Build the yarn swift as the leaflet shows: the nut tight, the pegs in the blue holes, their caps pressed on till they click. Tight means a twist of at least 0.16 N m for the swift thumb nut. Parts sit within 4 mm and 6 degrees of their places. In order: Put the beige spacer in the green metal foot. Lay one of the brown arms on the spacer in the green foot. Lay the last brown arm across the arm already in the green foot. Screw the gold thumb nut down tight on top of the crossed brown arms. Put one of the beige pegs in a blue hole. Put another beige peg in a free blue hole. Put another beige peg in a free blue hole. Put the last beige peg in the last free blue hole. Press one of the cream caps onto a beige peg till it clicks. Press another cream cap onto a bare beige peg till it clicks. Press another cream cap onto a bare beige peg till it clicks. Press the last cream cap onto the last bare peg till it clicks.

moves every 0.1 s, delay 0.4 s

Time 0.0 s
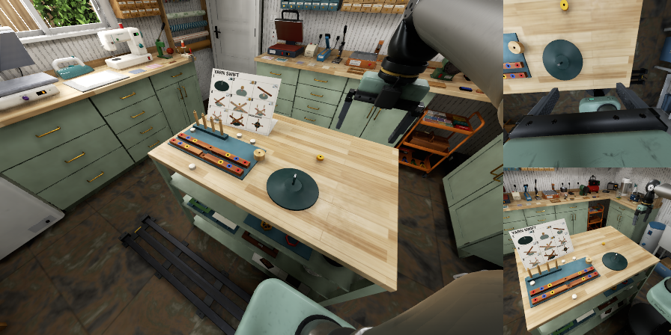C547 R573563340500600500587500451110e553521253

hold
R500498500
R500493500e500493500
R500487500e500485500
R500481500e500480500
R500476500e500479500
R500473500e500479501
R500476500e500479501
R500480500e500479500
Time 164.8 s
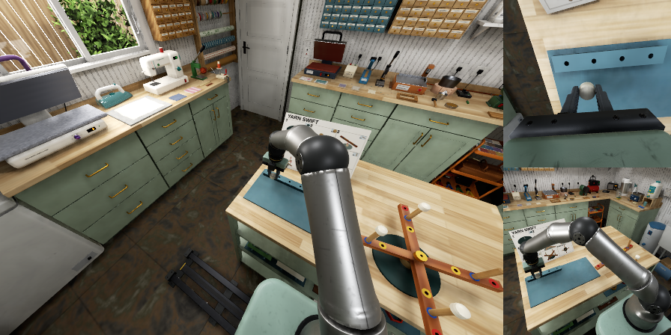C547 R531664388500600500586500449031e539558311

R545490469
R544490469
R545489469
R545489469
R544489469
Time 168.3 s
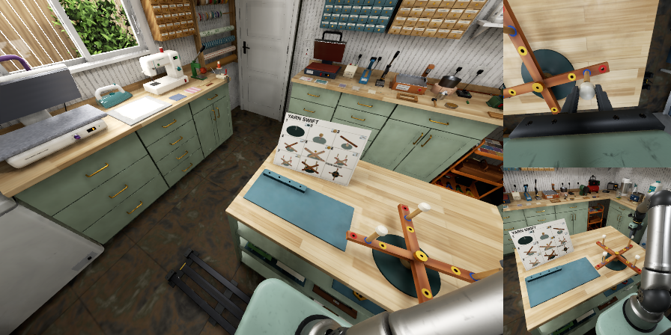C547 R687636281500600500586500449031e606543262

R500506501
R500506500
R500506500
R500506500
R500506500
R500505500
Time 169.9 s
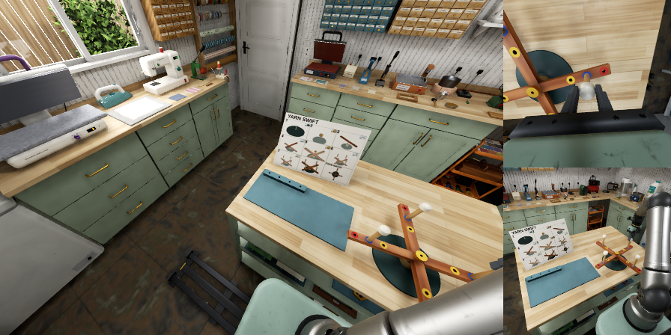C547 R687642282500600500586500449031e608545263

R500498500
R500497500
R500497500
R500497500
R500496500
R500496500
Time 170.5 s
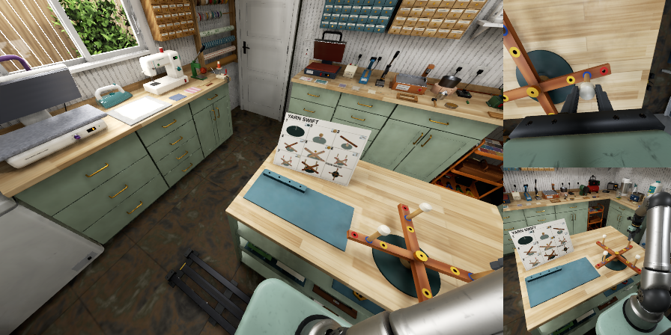C547 R687642282500600500586500449031e607545263

R500496500
R500495500
hold
hold
hold
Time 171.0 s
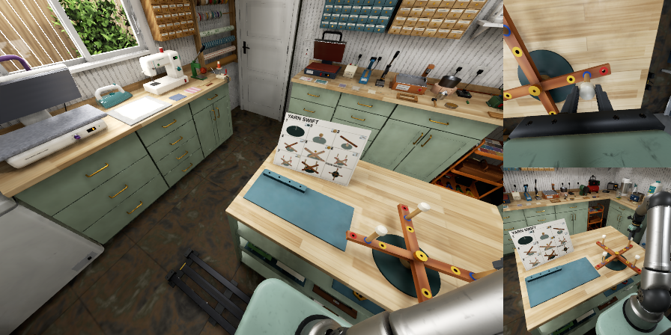C547 R687640282500600500586500449031e607544263

R500503500
R500505500
R500505500
R500503500
hold
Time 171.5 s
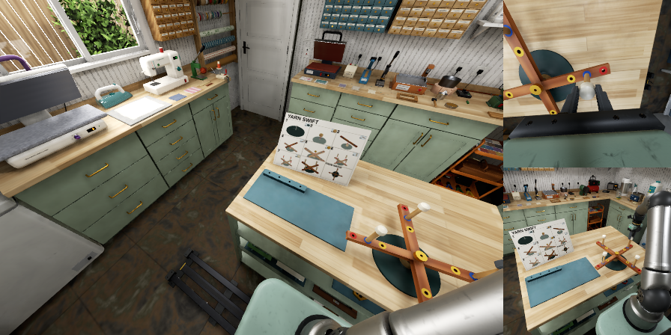C547 R687639282500600500586500449031e607544262

R500501500
hold
hold
R500500500500500500517
hold
hold
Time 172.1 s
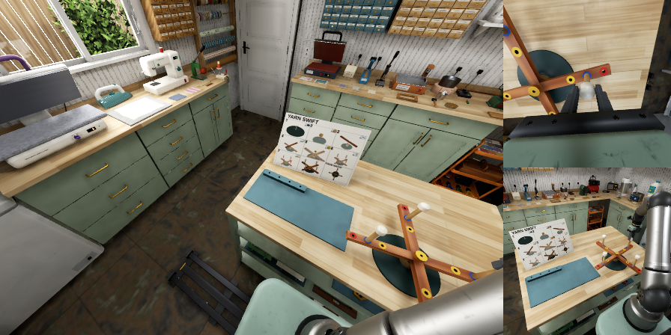C547 R687641282500600500586500449031e607544263

hold
hold
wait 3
R500494500500500500540
R499485500500500500540
R498472499500500500533
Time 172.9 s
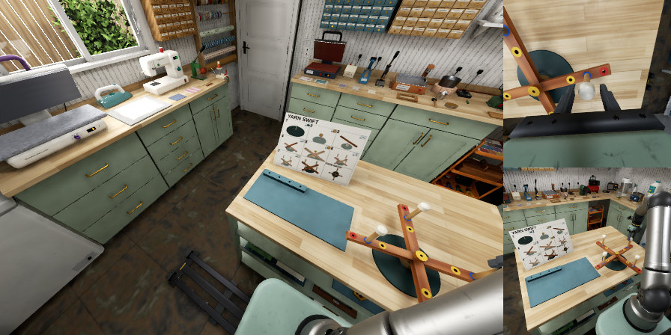C547 R687641282500600500586500449048e607544263

R494462498
R480461494
R467466489
R464477488
R469488490
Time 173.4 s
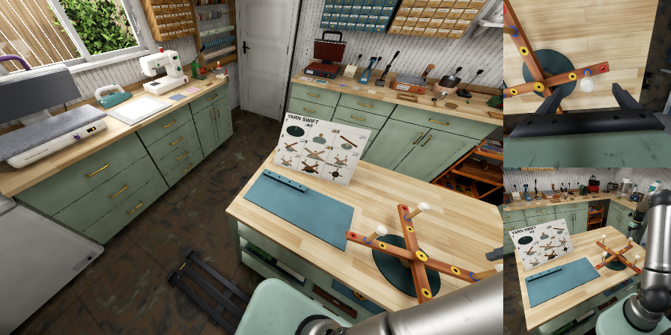C547 R686632281500600500586500449109e605542262

R478495494
R486497496
R494499498
hold
hold
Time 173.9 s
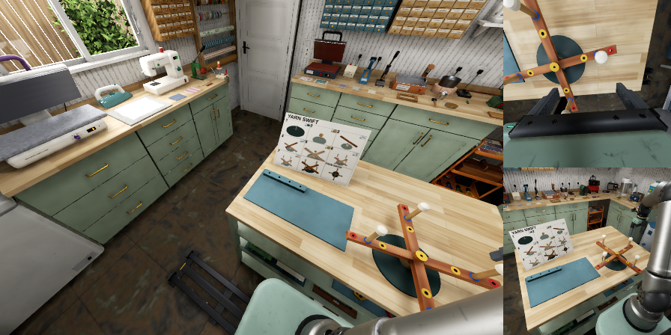C547 R670619276500600500586500449110e587529254

hold
hold
hold
hold
hold
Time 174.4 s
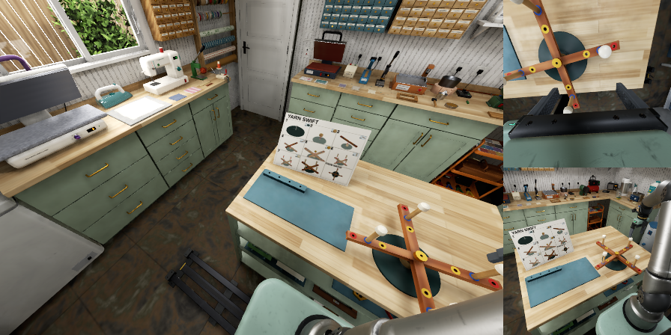C547 R668618275500600500586500449110e586529254

hold
hold
hold
hold
hold
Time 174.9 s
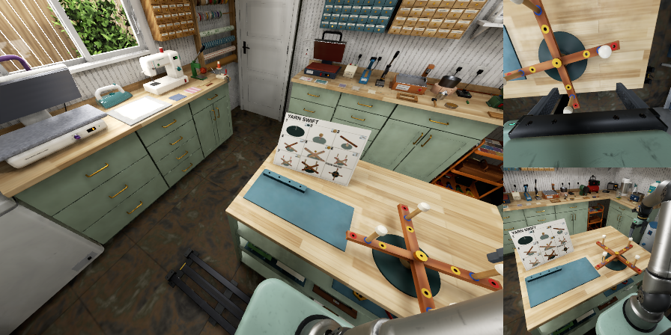C547 R668618275500600500586500449110e586529254

done
